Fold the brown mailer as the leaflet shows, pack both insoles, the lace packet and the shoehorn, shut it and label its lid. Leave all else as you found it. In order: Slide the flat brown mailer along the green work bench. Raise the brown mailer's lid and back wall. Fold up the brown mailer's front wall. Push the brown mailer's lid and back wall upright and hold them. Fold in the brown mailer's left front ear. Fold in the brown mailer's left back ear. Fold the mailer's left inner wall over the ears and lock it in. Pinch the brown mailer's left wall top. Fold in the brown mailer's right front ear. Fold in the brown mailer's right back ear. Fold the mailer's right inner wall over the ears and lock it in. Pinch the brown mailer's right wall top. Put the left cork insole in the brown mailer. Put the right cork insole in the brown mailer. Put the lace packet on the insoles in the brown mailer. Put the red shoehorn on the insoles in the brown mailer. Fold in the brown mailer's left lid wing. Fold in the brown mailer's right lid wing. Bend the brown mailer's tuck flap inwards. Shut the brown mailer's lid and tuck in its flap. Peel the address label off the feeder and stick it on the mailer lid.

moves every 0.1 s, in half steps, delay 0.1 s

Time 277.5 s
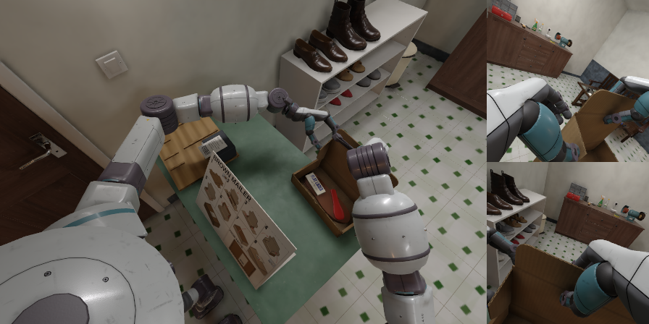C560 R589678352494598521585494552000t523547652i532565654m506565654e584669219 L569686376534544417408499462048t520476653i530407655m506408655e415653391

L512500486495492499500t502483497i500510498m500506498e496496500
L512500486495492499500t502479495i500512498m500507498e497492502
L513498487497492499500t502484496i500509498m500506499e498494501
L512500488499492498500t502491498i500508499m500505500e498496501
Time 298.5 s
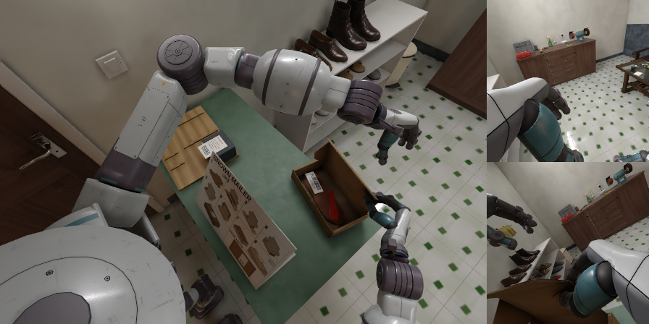C560 R595686319465541585592498539003t523546652i529567652m506571652e560707159 L604651342525593471415506448074t522489653i530395654m506395654e457595379

R498504497501498495500t502507498i500496499m500497499
R494508494506496487500t500500499i499500500m499500500
R492512491508494481500t500499500i500501500m500501500
R494512490508494481500t500501500i500499500m500500499
R496510489508494481500i500499500
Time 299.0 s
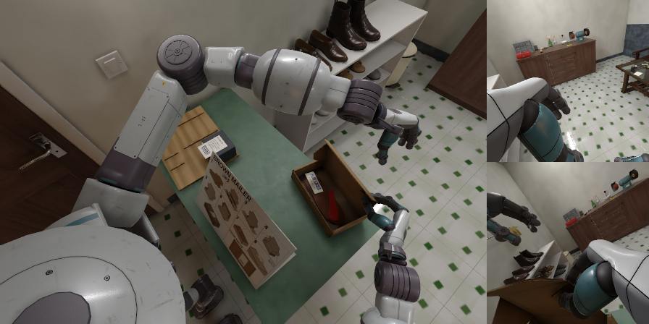C560 R594687318466541585591490541006t524544652i529569652m505572652e558707156 L604651342525592471415507448074t522489653i530395654m506395654e457595379

R496510489507492484500t500501499i500500499m500501500
R496508486504492488500t500497499i500503499m500506500
R501504486504492491500t499497500i500503500m500504502
R502504485501490495500t499495500i500505500m500505501
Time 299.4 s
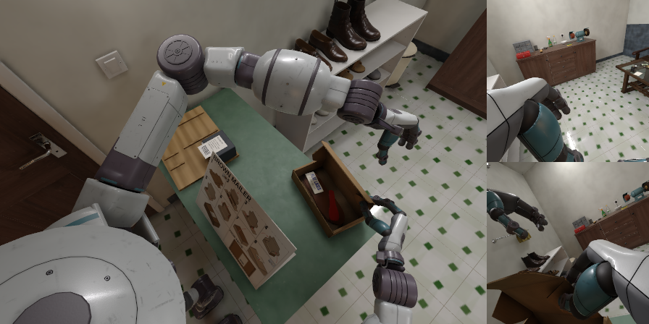C560 R593688316467541585587478544011t524542652i529572652m505574651e558705151 L604651342525592471415507448074t522489653i530395654m506395654e457595379

R506504483501490497500t498495500i501506501m500504501
R508502479499492498500t498491500i501511501m500507501 L496500498
R508502479497492499500t498493500m500505501 L490500494502502499500
R507500480498492501500t499495500i500506501m500506501 L479500489502504496500
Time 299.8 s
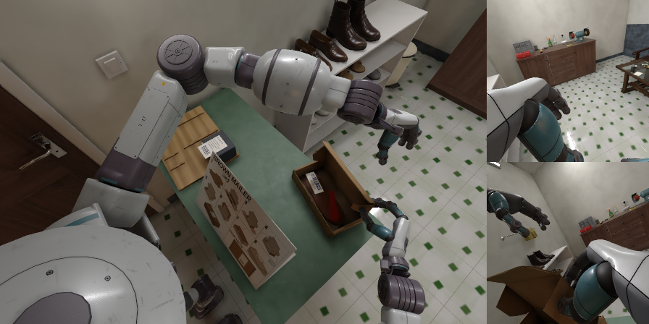C560 R594689312463542583584476549026t522535653i530581654m505581653e562697145 L604651342525593471415506448074t522489653i530395654m506395654e457595379

R509500480498494501500m500505501e524444474 L473500486502506496500
R509500480500494500500t500496501i500504501m500507501e522446475 L467502480501508497500
R511498479499494498500t500498500i500502500m500504500 L464500475501510497500
R510502478497494499500t500496500i500505500m500505500 L461502474502512496500
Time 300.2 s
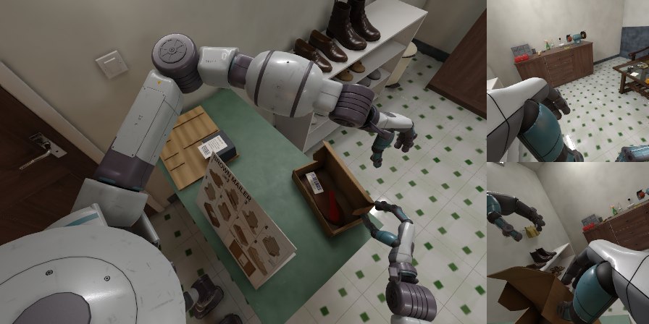C560 R595689308459542581581476553038t521529653i530588655m505588654e567686140 L599651339526592472413509451074t522489653i530395654m506395654e452595381

R511500479498494501500t500499500i500501500m500501500 L460500475502512496500e462498514
R513502483496494500500t500496500i500504500m500504500 L462500479502510496500
R519502484490492499500t500498500i500502500m500502500e516462492 L468500482501508497500
R528504488479488496500t501495500i500505500m500505500e522464506 L481502488
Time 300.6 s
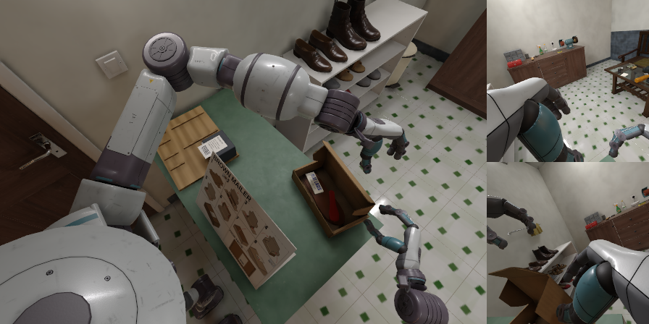C560 R597690304456544579579477557045t521526653i530591655m505592654e569678137 L591651334526592472410513458074t522489653i530395654m506395654e446595384

R539504491471486494500t501498500i500502500m500502500e527468521
R542504496465484495500t500495500i500504500m500504500e530474535 L502500499500502500500
R544508495462484495500t500498500i500502500m500501500
R543506498462484495500t500495500i500505500m500504500 L500502500
